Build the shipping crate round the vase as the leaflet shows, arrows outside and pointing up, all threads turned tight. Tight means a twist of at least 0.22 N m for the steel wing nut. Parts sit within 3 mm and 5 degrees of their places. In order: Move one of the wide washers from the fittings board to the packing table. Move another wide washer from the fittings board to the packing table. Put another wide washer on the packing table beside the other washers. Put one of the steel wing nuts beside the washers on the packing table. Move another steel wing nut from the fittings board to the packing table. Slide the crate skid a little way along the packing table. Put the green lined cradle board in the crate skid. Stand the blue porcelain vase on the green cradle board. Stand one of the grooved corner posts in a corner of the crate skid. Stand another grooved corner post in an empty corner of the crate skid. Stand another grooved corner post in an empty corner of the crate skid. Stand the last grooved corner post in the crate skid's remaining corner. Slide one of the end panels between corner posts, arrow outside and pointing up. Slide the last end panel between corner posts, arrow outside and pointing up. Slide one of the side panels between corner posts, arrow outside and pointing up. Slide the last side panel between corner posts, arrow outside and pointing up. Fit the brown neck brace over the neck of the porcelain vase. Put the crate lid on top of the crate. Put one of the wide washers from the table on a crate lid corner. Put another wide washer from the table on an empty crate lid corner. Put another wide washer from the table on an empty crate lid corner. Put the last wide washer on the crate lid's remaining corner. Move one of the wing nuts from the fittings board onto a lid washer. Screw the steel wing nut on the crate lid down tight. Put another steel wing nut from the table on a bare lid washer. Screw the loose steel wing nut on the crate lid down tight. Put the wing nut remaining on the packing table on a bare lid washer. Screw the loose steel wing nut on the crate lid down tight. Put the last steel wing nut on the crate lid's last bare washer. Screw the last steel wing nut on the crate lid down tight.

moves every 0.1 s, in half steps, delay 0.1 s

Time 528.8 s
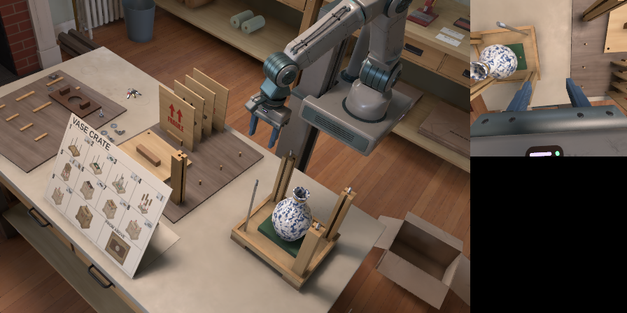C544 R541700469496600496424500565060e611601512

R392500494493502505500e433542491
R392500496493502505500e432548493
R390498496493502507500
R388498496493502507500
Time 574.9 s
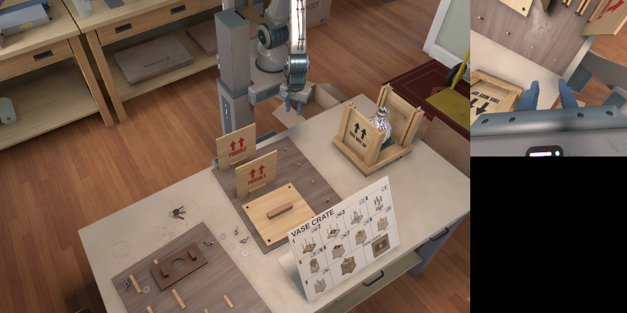C550 R544774530500600500414500551034e545658598

R387502504500548500500
R393502502500546502500
R397504501500544502500
R402502502500540500500
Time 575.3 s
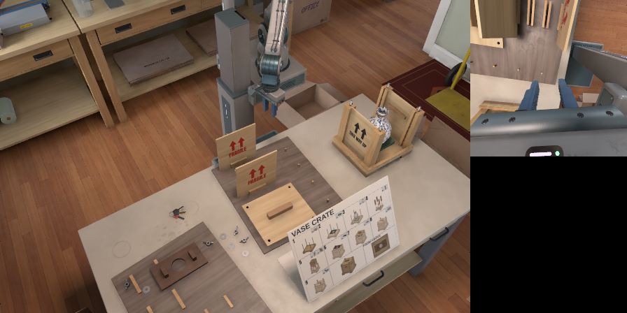C550 R521774531500600501437500577034e539658597

R426502502500530500500
R455500503500518502500
R482500501499508502500
hold
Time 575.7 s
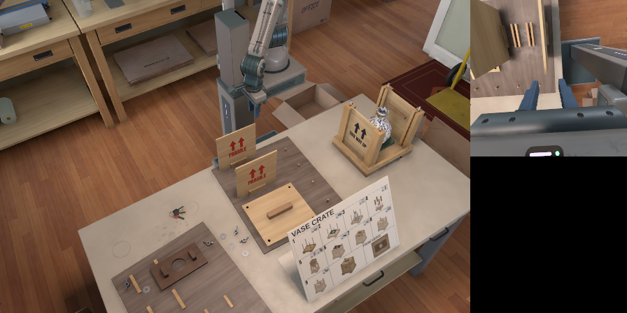C550 R507774532500600501453499588034e536659593

hold
hold
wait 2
B496500500
B484500500
